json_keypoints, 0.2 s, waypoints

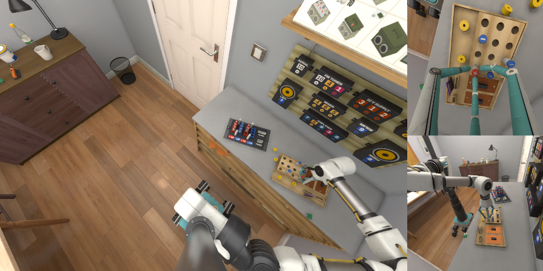R 541 -323 64, 0 0 -100, 99 -16 0, 26, tips 0 -19 199, 17 10 199, -17 10 199. Base. Camera 49 28 1046, 31 26 -91, 63 -77 -1
{"arm": {"points": [541.0, -323.6, 184.2, 518.1, -319.6, 64.2, 563.9, -326.9, 64.2], "thumb": [0.0, -19.3, 199.0], "index": [16.9, 10.2, 199.4], "middle": [-17.1, 9.9, 199.5]}, "base": [0.0, 0.0, 0.000]}

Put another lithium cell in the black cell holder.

{"arm": {"points": [540.9, -323.4, 184.3, 522.6, -319.9, 64.3, 559.5, -325.8, 64.3], "thumb": [0.0, -15.3, 199.0], "index": [12.8, 7.2, 199.4], "middle": [-13.1, 7.9, 199.5]}, "base": [0.0, 0.6, 0.000]}
